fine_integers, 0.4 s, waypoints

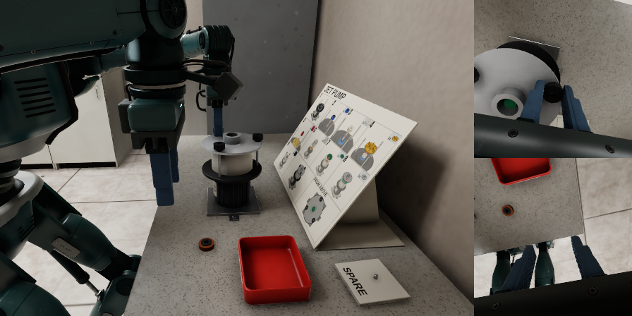R 393 -266 217, 0 1 -100, 1 -100 -1, 50. L 460 87 180, 0 0 -100, 0 100 0, 25. Base. Camera 462 -614 404, 6 92 -40, 100 -6 0
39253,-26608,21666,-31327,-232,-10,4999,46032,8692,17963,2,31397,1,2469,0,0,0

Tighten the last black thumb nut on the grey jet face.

39233,-26629,21666,-31324,-230,-11,4999,45954,8624,17957,12209,28938,22,3969,7,0,0
